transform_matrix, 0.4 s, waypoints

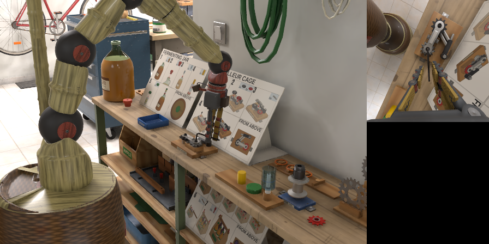R 537 197 83, -9 7 -99, 64 77 -1, 24. Base. Camera 155 -1301 708, 17 92 -35, 98 -19 -1
matrix: -0.763 0.640 -0.095 0.537 0.636 0.769 0.068 0.197 0.116 -0.008 -0.993 0.083; gripper: 0.024
base: 0.000 0.000 0.000

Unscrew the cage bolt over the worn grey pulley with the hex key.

matrix: -0.763 0.639 -0.092 0.535 0.635 0.769 0.078 0.201 0.120 0.001 -0.993 0.084; gripper: 0.000
